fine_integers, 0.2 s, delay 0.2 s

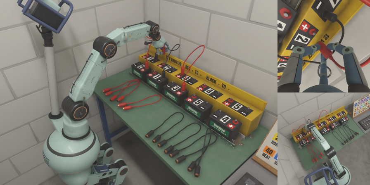R 693 65 251, 53 13 -84, 82 18 54, 22, tips 0 -19 146, 17 9 145, -16 9 145. Base. Camera -265 -962 949, 46 65 -61, 79 -61 -5
69299,6523,25144,17034,21216,6325,2171,0,-1895,14559,1726,865,14513,-1604,883,14535,0,0,0

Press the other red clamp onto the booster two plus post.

69742,6647,20689,17031,21184,6362,711,0,138,13478,-791,-507,12915,787,-598,12847,-13,-12,0
